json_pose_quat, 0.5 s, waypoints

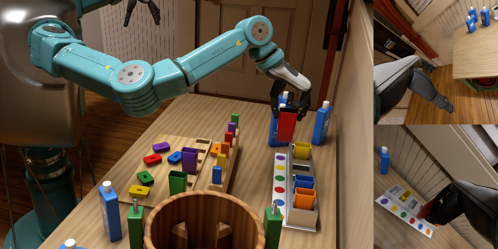R 638 -504 222, -1 1 -100, 87 -50 -1, 24, tips 15 19 124, 16 72 125, 7 45 63. L 398 173 303, 0 0 -100, -100 0 0, 96, tips 15 12 123, 21 -106 124, 4 -106 125. Base. Camera 184 -1203 628, 24 84 -48, 96 -27 0
{"right": {"position": [0.638, -0.504, 0.222], "rotation": [0.008, -0.865, -0.501, 0.000], "gripper": 0.024, "thumb": [0.015, 0.019, 0.124], "index": [0.016, 0.072, 0.125], "middle": [0.007, 0.045, 0.063]}, "left": {"position": [0.398, 0.173, 0.303], "rotation": [0.000, -0.707, 0.707, 0.000], "gripper": 0.096, "thumb": [0.015, 0.012, 0.123], "index": [0.021, -0.106, 0.124], "middle": [0.004, -0.106, 0.125]}, "base": [0.000, 0.000, 0.000]}

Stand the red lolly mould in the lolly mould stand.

{"right": {"position": [0.676, -0.551, 0.166], "rotation": [0.001, -0.866, -0.501, -0.001], "gripper": 0.009, "thumb": [0.016, 0.035, 0.121], "index": [0.017, 0.057, 0.122]}, "left": {"position": [0.398, 0.173, 0.305]}}
